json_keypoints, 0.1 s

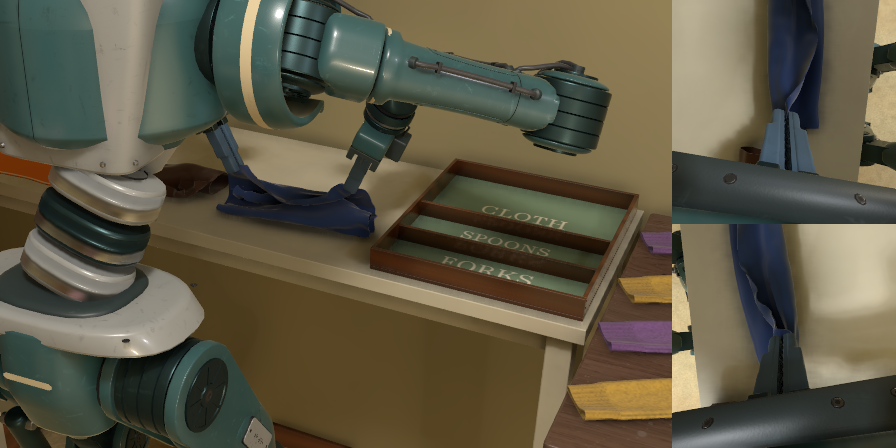R 387 -168 75, 10 40 -91, 99 5 13, 2. L 387 32 70, 4 -42 -91, -98 17 -12, 3. Base. Camera -886 -650 719, 82 33 -46, 38 -93 1
{"right": {"points": [375.2, -216.7, 184.2, 376.6, -168.7, 73.6, 398.4, -167.6, 76.6]}, "left": {"points": [382.6, 81.8, 178.7, 376.2, 33.6, 68.4, 398.3, 29.7, 71.2]}, "base": [0.0, 0.0, 0.000]}

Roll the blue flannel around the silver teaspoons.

{"right": {"points": [364.4, -212.2, 183.6, 368.3, -169.8, 70.7, 391.6, -165.5, 75.8]}, "left": {"points": [372.5, 79.6, 177.7, 369.0, 36.0, 65.3, 392.0, 28.7, 70.1]}, "base": [0.0, 0.1, 0.000]}
